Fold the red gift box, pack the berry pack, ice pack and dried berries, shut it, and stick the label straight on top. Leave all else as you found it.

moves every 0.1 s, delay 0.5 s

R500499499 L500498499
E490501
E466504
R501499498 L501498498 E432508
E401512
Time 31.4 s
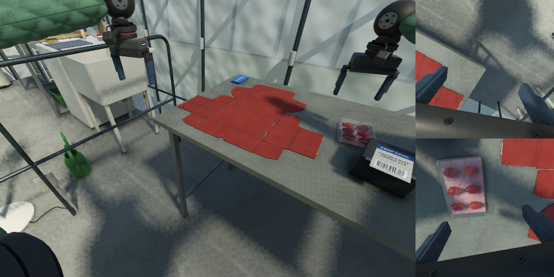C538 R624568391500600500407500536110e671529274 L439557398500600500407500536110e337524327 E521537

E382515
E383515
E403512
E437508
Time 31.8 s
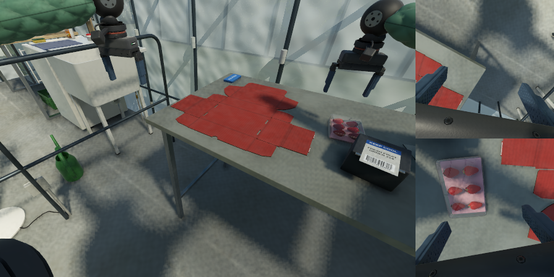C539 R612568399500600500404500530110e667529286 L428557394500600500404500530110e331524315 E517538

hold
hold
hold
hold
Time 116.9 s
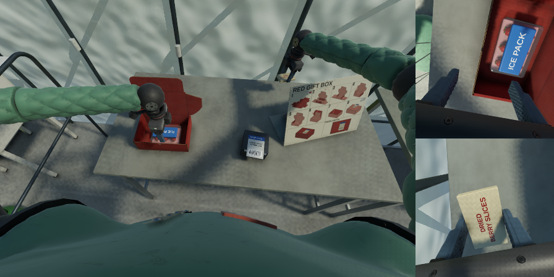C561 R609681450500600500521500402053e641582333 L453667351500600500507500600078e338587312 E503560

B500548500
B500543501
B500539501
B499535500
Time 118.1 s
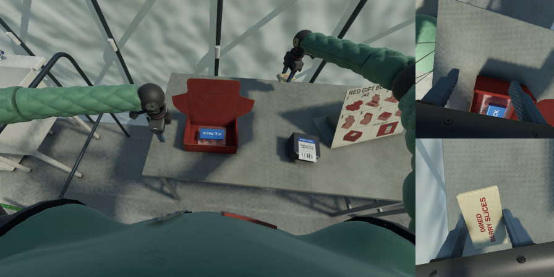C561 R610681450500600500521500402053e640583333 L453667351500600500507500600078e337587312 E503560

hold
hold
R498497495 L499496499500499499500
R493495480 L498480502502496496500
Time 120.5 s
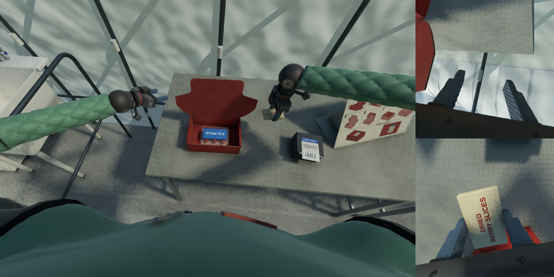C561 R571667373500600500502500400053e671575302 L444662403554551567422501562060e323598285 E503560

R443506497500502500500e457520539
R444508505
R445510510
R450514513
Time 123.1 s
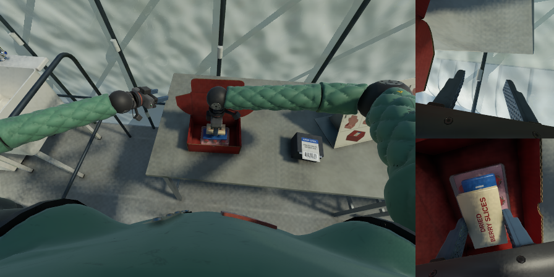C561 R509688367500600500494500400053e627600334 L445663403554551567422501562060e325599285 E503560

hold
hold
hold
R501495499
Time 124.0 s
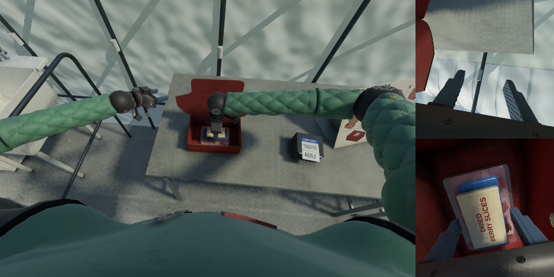C561 R509694367500600500494500400075e626604333 L445663403554551567422501562060e325599285 E503560

R525454470500500504497
R534456475500500506496
R539458485499500506500
R541459502499500507497
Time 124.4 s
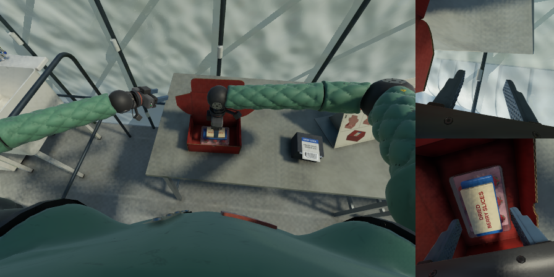C561 R510681365500600500494500400075e629597334 L445663402554551567422501562060e325599285 E503560

R539462518499500507500
R538465530499500507497
R537469536499500506500e522478482
R535473540500500505497e516481487
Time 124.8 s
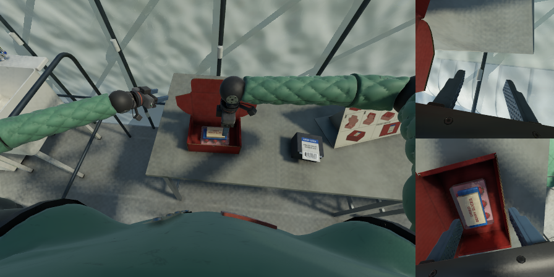C561 R520661355495600501494501400071e645588327 L445663403554551567422501562060e325599285 E503560

R536479542500500504500e510487491
R530496540500500502497e503496498
R524512536
R513522524500500500497
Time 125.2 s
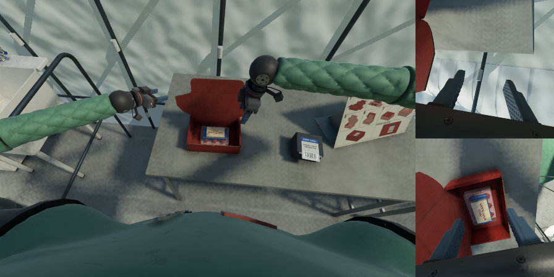C561 R536645361485599500494499400065e661578315 L444663403554551567422501562060e324599285 E503560

R503523510
R499514502501500500497
R500504499
R501499498501501500497
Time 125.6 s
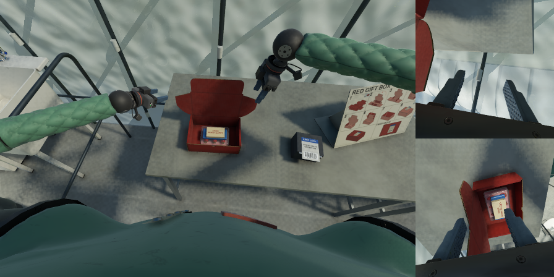C561 R549638378479598499494498400059e666571310 L444663403554551567422501562060e324599285 E503560

hold
R501499498500500500497
hold
R501499499500500500497
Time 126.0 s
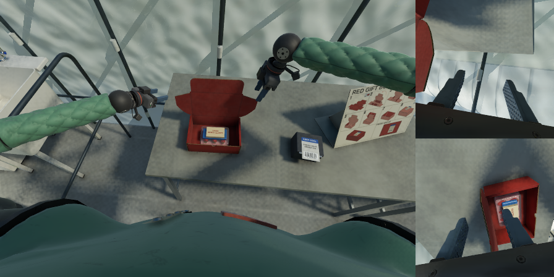C561 R552646385479598499494498400053e665575310 L444663403554551567422501562060e324599285 E503560

hold
R500501499500500500496 L503498498
R497513499 L515498499
R494526500 L528498498
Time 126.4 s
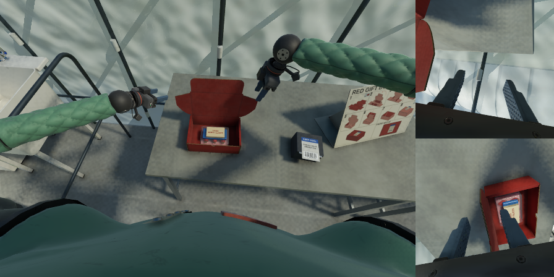C561 R552646385479598500494498400047e665575310 L444663403554551567422501562060e324599285 E503560

R493530500 L531499494
R495524500501500500460e489512508 L523498490
R497514499e492506507 L513498491
L504498495
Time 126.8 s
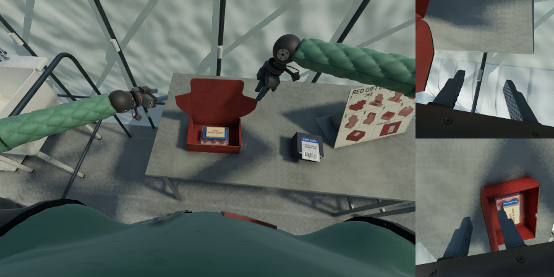C561 R552647385479598499494498400040e665575310 L445663403554551567422501562060e324599285 E503560

R500499498500500500500
L500498498
L502499493
L504499488
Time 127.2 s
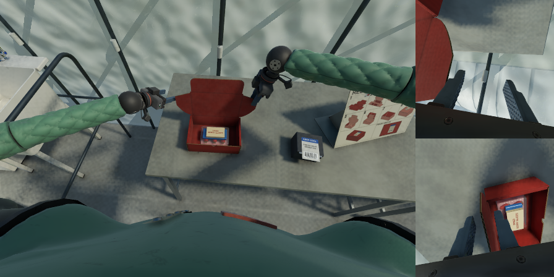C561 R550658385479598499494498400019e661580312 L455663401554551567422501562060e328606287 E503560

L506499484
L508499482500501500500
L511499480500503500500
L515498480500506500500
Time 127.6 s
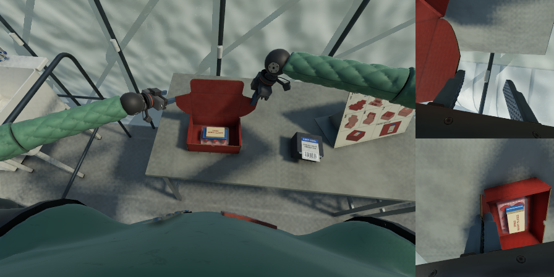C561 R549659385479598500494498400002e661580313 L456662400554551567422501562060e329606287 E503560

L520498482500513500500
L522498486500518499500e501478526
L519497491500517499500e503477528
L515498495500514500500e504477529
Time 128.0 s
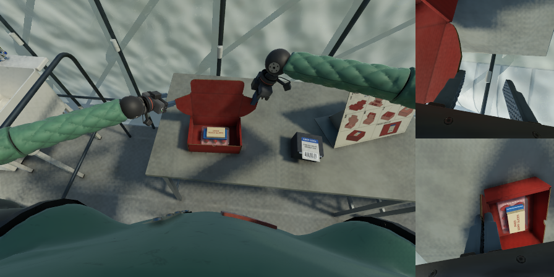C561 R550659386479598500494498400002e662580312 L457662394554551567422501563059e328607284 E503560

L514497497500512500500e506477531
L513497498500512500500e507473534
L514497498500511499500e509468538
L513497498500510499500e511464540
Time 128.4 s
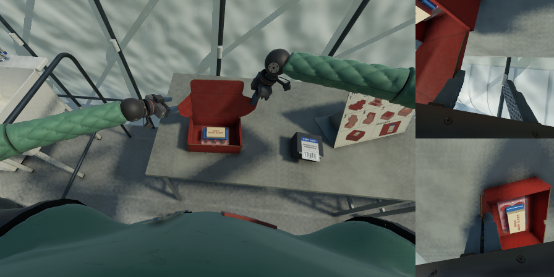C561 R550659386479598500494498400002e661580313 L464662388565551557433501575060e327602288 E503560

L510496499500508500500e512464538
L508497502500506501500e511481526
L508498502500506501500e509505511
L509497499499507500500e508521501
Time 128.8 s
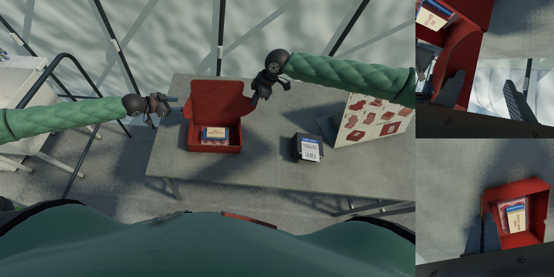C561 R550659386479598500494498400002e661580312 L469662386574551544449501586060e327592298 E503560

L509497498500508499500e507523499
L509496499500508499500e509522501
L515496501500513499500
L524495502500520499500
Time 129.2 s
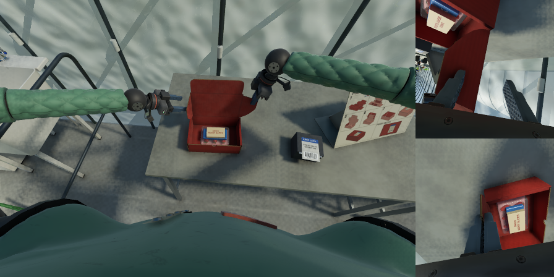C561 R549659385479598499494498400002e661580312 L472662387579551535459501591060e330581308 E503560

L529494502500525499500
L528494501500525499500
L523495500500520499500
L516496499500511500460
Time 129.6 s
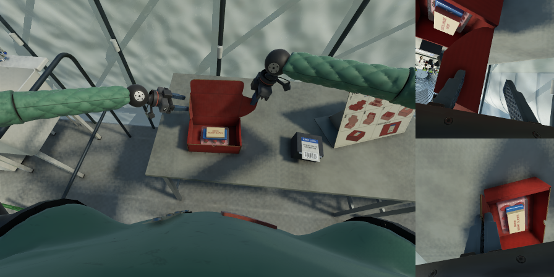C561 R549659385479598500494498400002e661580312 L475661387582551525470502595060e332588308 E503560

L508497499500504500460
L504498499500501500460
L501499499500500500463
L500499499
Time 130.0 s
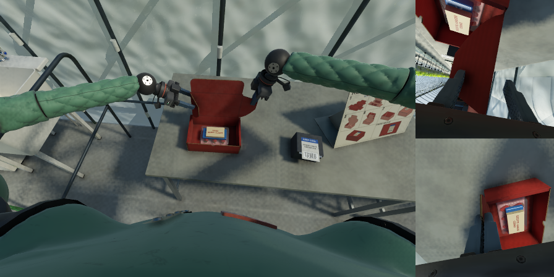C561 R549659385480598499494498400002e661580312 L485660388587550498502502600060e341599314 E503560

hold
hold
hold
R500498496500509500500
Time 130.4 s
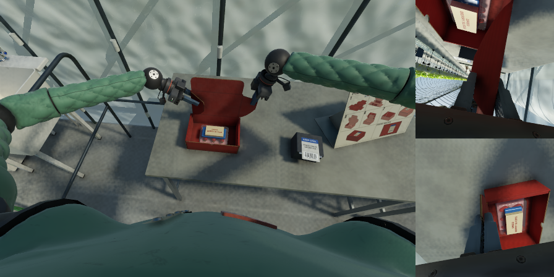C561 R549659385479598499494498400002e661580312 L489659388586550488513502599019e345602317 E503560

R499498491500519500500
R497498487500530500500
R494498484500539499500
R491499483500544499500
R488499484500545499500e493514503
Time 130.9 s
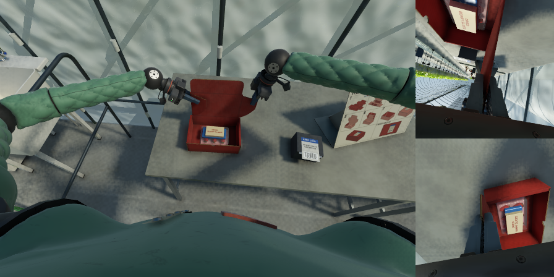C561 R549659385479598500493498400002e661580312 L489659388586550488512502599007e346602317 E503560

R485499486500547500500e487516508
R483499489500547500500e482518513
R482499492499545500500
R483499494499542500500
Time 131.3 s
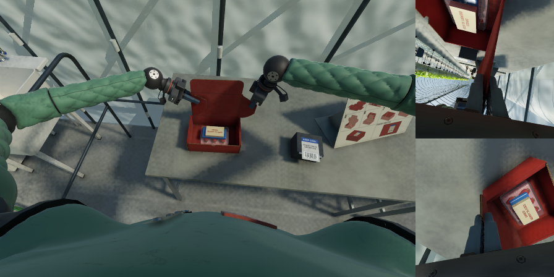C561 R547659380483598509448499414002e663583309 L489659388586549488513502599007e346602317 E503560

R486499496499535499500
R490500497501525499500 L500499498502500500500
R495502493507514500500 L500499492507500500500
R498506486514505499500 L500500485514500499500
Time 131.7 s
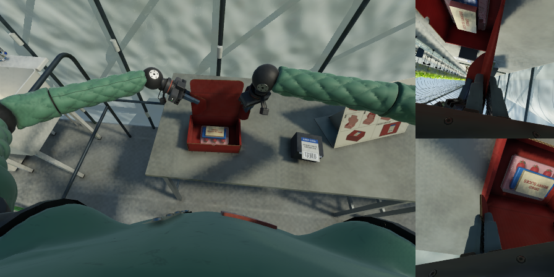C561 R541659375493598518406500465002e659589310 L489659388586550488513502599007e346602318 E503560

R500510480519501499500e505511487 L499502479520500499500
R500514477524500498500e505516484 L499504475525500498500
R500518478527500498500e503522481 L498507474528500498500
R500520480527501498500e499528480 L498510474528500498500
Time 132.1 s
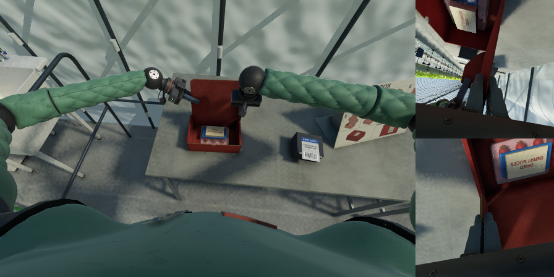C561 R536659374502598521400500510002e652596315 L489659388586550489512500599007e346602317 E503560

R500522482527501498500e497530480 L499512476528500498500
R500523484526501498500e495530481 L499513478527500498500
R500523487524501498500e493528483 L499514480525500498500
R501520490521500498500e492524486 L500513482522500498500
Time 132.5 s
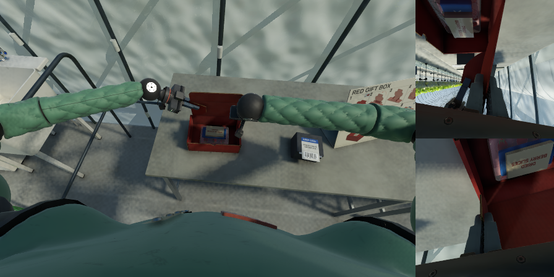C561 R535664366504587550401498511002e654602309 L489661380587549504512470595007e340602310 E503560

R501515493515500499500e493518491 L500510487516500499500
R501509496509501500520e495511496 L500506491510500499500
R501504499504501500500 L501503495
L501500497502500500500
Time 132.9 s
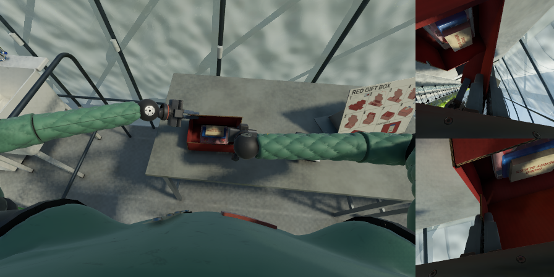C561 R535673360506561579401496510002e654614301 L488666372588542523511436576007e335605301 E503560

R501500499
R501498496
R501491483
R504483470
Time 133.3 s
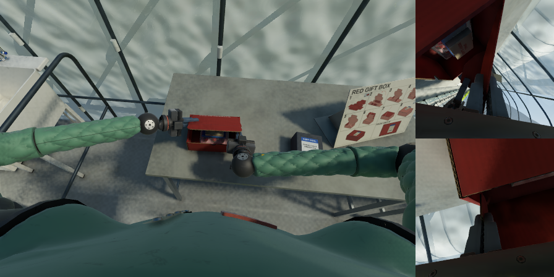C561 R535679358506544590400496509010e652621296 L488670368589535531509422561007e334610295 E503560

R519473471495498504500e527478483
R533466482489496507478e545453480
R533460502482495511500e547438485
R520458517478494513500e537436495
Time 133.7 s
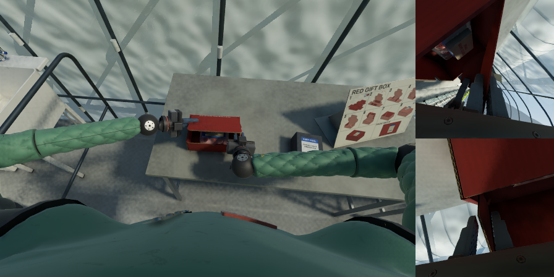C561 R535679357507544590401496509022e652622296 L488670367589534531509421561007e334611293 E503560

R498456524475493515500e522443510
R477461521475493515500e505458524
R460465513475492515500e492471535
R450470504476493515500e483482540
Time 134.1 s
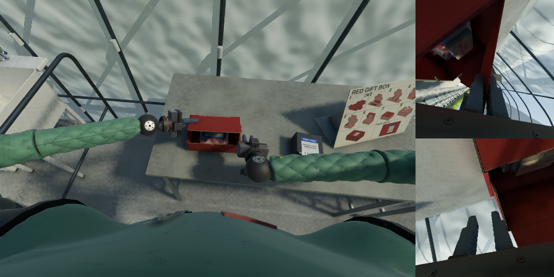C561 R544668347501554584401491507018e663613289 L488670368589534531509421561007e334611294 E503560

R444476496480494512500e474494544
R441482492487496508500e465506546
R441491489493498504500e457516546
R441497488497499502500e452522544 L501499499
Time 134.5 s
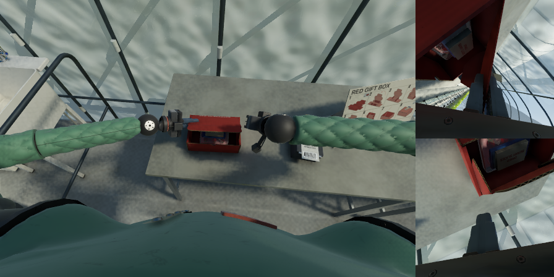C561 R540651356479577560404472504000e672591291 L488670368589535531510421561007e334612293 E503560

R449506488e455524535
R458513488e461525525
R475512491
hold
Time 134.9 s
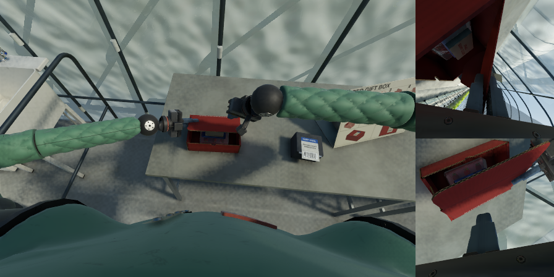C561 R517643355464585538409459506000e663588308 L488670367589534531510421561007e334611293 E503560

hold
hold
R501499499
hold
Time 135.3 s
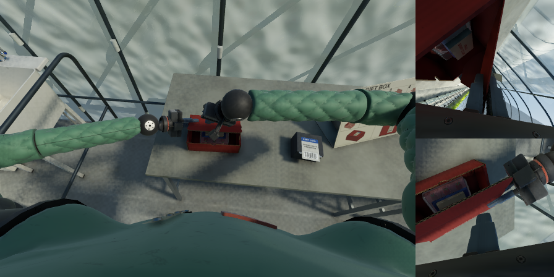C561 R497646350463585536409458506000e645597323 L488670367589534531510421561007e334611293 E503560

R497501497
R489509491
R483516486
R487520483
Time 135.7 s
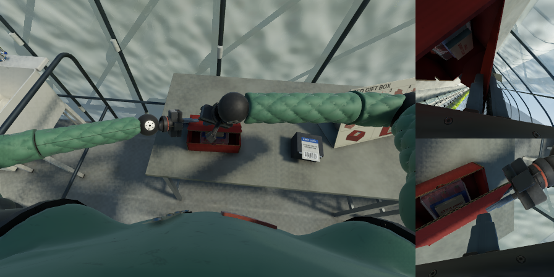C561 R497647350463585537409458506000e642599323 L488670367589534531510421561007e334611293 E503560

R496521485e496514495
R500525487e499512493
R501528491e500513492
R502528496e500512492 L502496500499499500500
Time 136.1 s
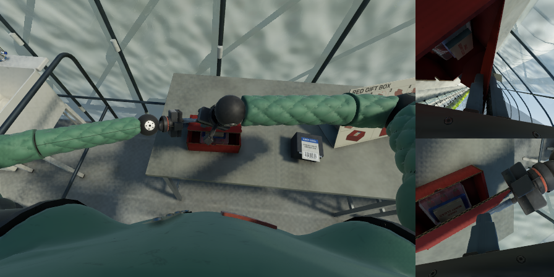C561 R493650348463585536410458506000e640601324 L488670367589534531510421561007e334611293 E503560

R502527501e500510493
R502523505e499506496
R502521508e499504498
R502520510e498503499 L502496499500499499500
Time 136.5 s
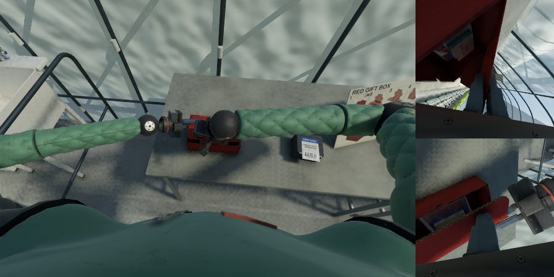C561 R491659343463585537410458506000e637608323 L488671367589535530510421560007e334611293 E503560

R502519511e498504499 L503497498502499499500
R502518510e498503500 L503499496504500499500
R503517508e498503500 L503501494506500499500
R502516504e498504499 L503504493509500499500
